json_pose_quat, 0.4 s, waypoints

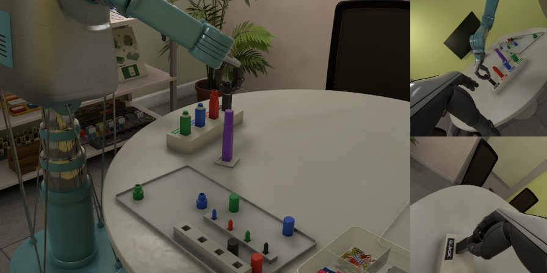R 465 -286 127, 0 1 -100, 91 -41 -1, 20, tips 15 29 124, 21 64 125, 4 64 125. L 479 -11 234, 1 -26 -97, -4 97 -26, 96, tips 15 12 123, 21 -106 124, 4 -106 125. Base. Camera -721 -1360 747, 64 63 -45, 71 -70 2
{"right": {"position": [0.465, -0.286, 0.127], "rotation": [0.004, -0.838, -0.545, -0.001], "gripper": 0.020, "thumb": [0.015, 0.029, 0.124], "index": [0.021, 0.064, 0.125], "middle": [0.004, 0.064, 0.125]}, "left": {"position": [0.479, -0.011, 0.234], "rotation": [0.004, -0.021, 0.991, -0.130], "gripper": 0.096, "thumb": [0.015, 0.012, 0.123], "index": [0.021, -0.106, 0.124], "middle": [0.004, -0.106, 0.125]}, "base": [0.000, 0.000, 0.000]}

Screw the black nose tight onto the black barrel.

{"right": {"position": [0.466, -0.286, 0.127], "rotation": [0.000, -0.957, -0.289, -0.001], "gripper": 0.006, "thumb": [0.017, 0.042, 0.121], "index": [0.020, 0.056, 0.122], "middle": [0.004, 0.061, 0.124]}}
